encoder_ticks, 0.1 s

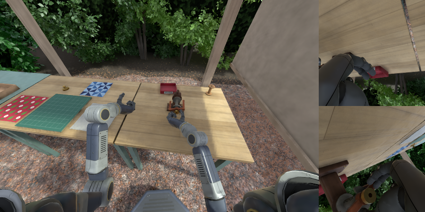R joints -7 -2 1 108 25 -38 -142, 553 -137 126, 98 -19 1, 16 83 -53, 45, tips 15 17 124, 24 76 125, 7 77 125, -10 40 66, -21 39 60. L joints 8 23 -9 110 22 -78 -163, 588 158 221, 100 -9 0, 4 45 89, 60, tips 15 -9 124, 24 -84 125, 6 -84 125, -10 -40 66, -21 -39 60. Torso joints 574. Base. Camera 114 -4 637, 70 -4 -71, -5 -100 0
1969,2027,2061,3278,2332,1618,434,45,15,17,124,24,76,125,7,77,125,-10,40,66,-21,39,60,2139,2313,1946,3303,2299,1162,197,60,15,-9,124,24,-84,125,6,-84,125,-10,-40,66,-21,-39,60,574,0,0,2048

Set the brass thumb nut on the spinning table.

1969,2027,2061,3278,2331,1618,434,37,15,21,124,24,72,125,7,73,125,-10,40,66,-21,39,59,2139,2313,1946,3303,2299,1162,196,60,15,-9,124,24,-84,125,6,-84,125,-10,-41,66,-21,-39,60,574,0,0,2048
